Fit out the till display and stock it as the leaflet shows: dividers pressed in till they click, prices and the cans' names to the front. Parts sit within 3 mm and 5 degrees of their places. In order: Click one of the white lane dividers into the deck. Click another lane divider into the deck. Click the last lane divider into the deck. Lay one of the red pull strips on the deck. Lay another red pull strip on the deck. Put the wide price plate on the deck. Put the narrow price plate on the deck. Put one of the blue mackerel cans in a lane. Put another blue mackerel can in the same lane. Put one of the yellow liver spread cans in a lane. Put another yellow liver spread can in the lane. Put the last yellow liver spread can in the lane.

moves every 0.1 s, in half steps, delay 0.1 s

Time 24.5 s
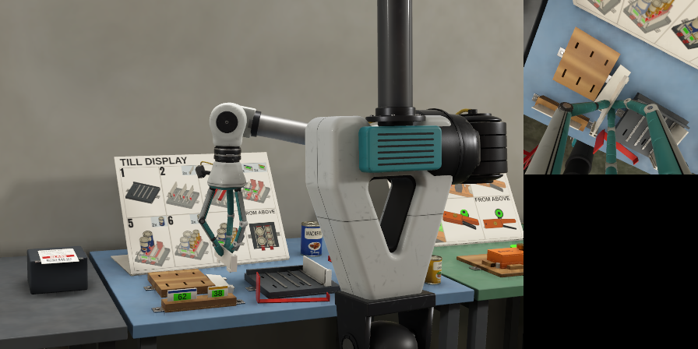C507 R485596648499600501593501536000t500492698i504504699m496504699e570536652

R639496514
R637498515
R631500515
R613506513
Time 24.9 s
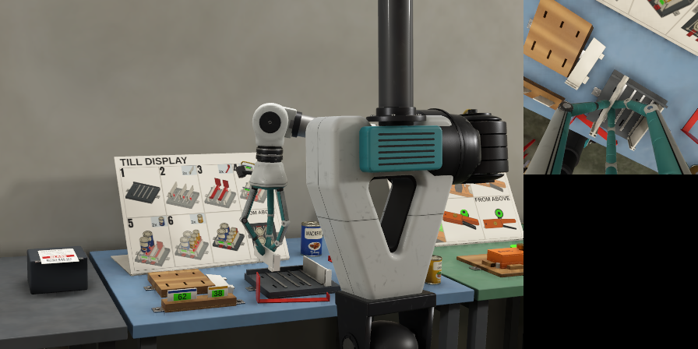C507 R507596651499600501593501537000t500492698i504504699m496504699e593538654

R592516508
R559526505
R530532500
R508524499
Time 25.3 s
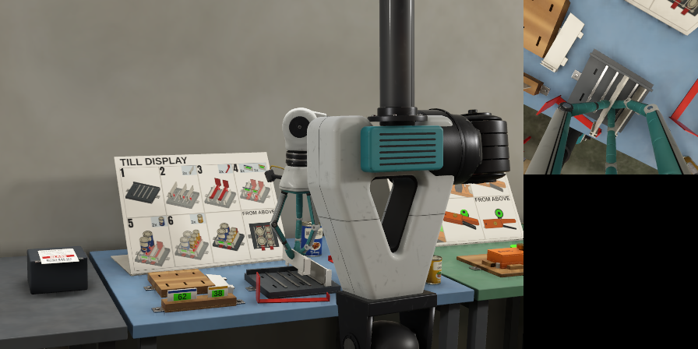C507 R522599653499600501593501537000t500492698i504504699m496504699e609539652

hold
hold
hold
hold
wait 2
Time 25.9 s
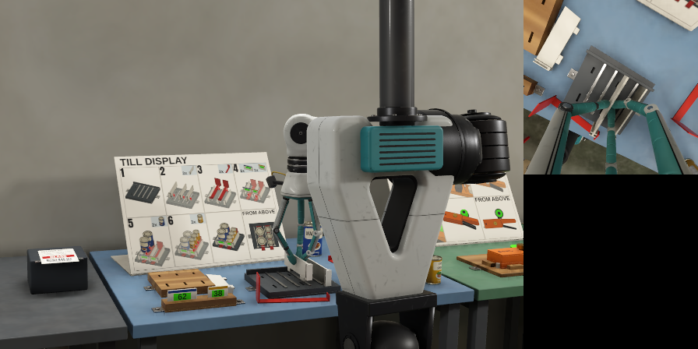C507 R523601653500600500593500537000t500492698i504504699m496504699e611540652

hold
R499500496
R499502496
R499506496
R499506496
R499506496
R499506496
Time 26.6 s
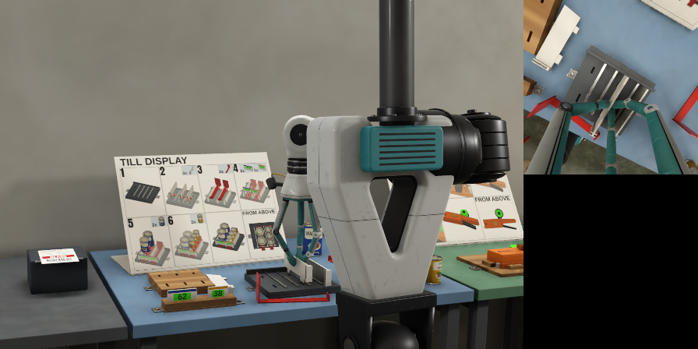C507 R522602653500600500593500537000t500492698i504504699m496504699e610541652

R497506499
R497508499
hold
hold
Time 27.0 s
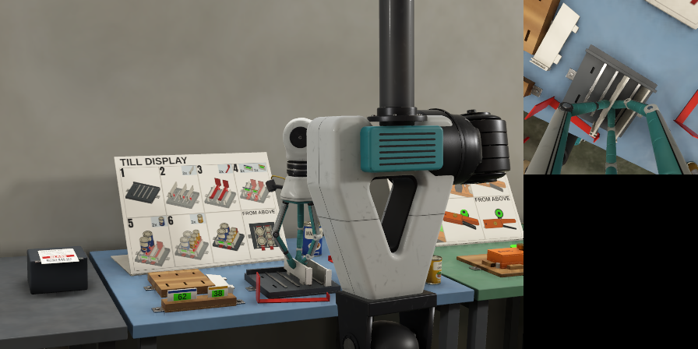C507 R522604653500600500593500537000t500492698i504504699m496504699e610541652

hold
hold
R501506496t500523490i472483484m527482484
R501514496t500527488i468481481m531480481
R499518496502500499500i468480481m532479481
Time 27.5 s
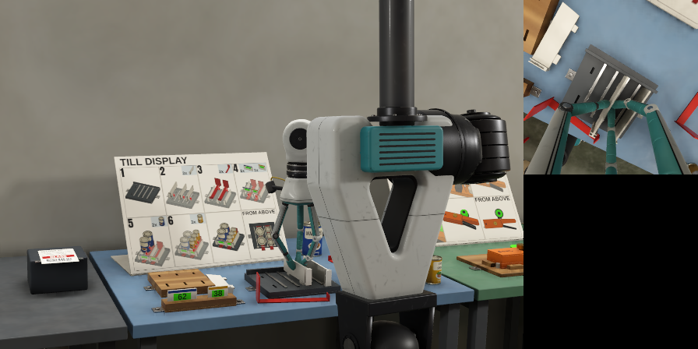C507 R522604653500600500593500537000t500492698i504504698m496504699e610542651

R499516498m532480480
R499518498
R499522498
hold
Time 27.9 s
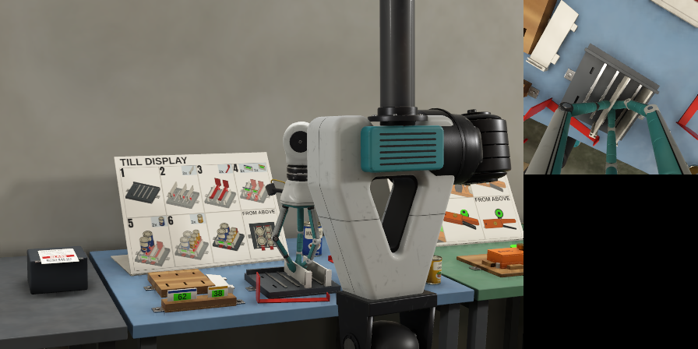C507 R522606653499600501593500537000t500493698i504504698m497504698e611542651

R499518498
R500510500
R500502500
R499496498
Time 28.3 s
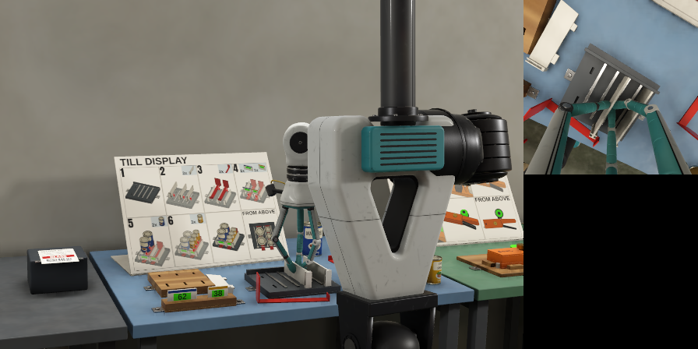C507 R522606653499600501593500537000t500493697i504504698m497504698e610543651

R499494498
R501494497
hold
hold
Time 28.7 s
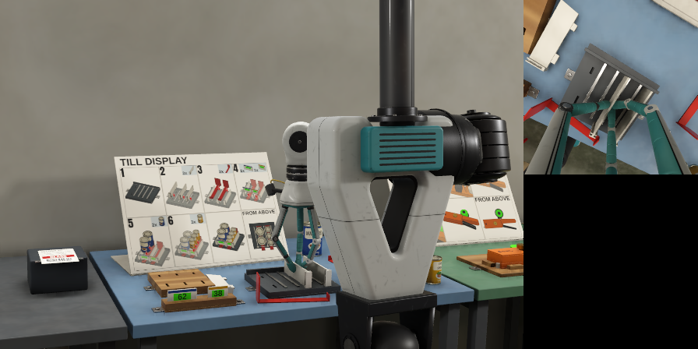C507 R522606653500600501593500537000t500493698i504504698m497504698e610542651

hold
R499494498t500520492i475485487m525484487
Rt500507497i491495496m509495496
R499492498t500499500i501500500m499500500
R499488498t500499500i501501500m499501500
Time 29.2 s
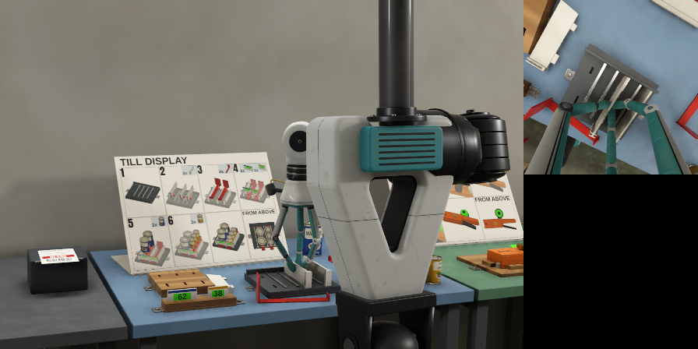C507 R522605653500600501593500537000t500492698i504504698m496504699e611542651

R499472498t500499500i502501500m499501500
R495452498m500500499
R473436497500502500500
R446432496500504500500m499500500
